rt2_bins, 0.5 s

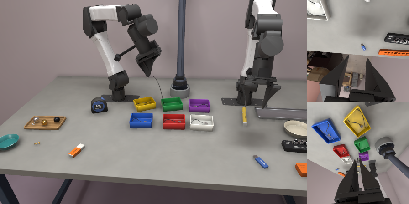R 150 -135 976, 1 45 -89, -100 1 0, 10. L 340 253 954, 45 -9 -89, 18 98 -1, 50. Camera 1033 8 1361, -85 -12 -51, -12 99 -3

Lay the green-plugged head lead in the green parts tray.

0 109 160 93 114 130 106 255 128 128 128 128 128 128 86
